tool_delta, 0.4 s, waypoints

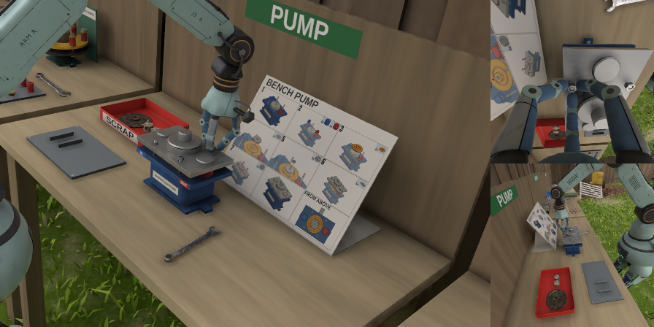R -4 613 1212, -8 100 0, -97 -8 -24, 16, tips 0 -16 147, 14 8 146, -14 8 147. Base. Camera 758, 6 48 88, 99 -12 0

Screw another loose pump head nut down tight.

R500500503500500504494t500505500i496498500m505497500
